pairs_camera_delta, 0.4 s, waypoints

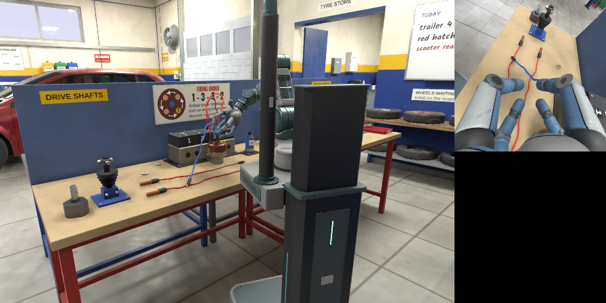R -48 -101 1454, -65 73 -22, -35 -3 94, 37, tips 0 -28 157, 28 0 157, 0 28 157, -29 0 158. Base. Camera 500, -1 -97 -26

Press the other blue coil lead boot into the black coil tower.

position x=-32 y=+33 z=-59 rotation rx=+11.8 ry=-24.4 rz=-4.4 thumb thumb_x=+0 thumb_y=+0 thumb_z=+0 index index_x=+0 index_y=+0 index_z=+0 middle middle_x=+0 middle_y=+0 middle_z=+0 ring ring_x=+0 ring_y=+0 ring_z=-1 | base forward=+0 left=+0 turn_left=+0.0
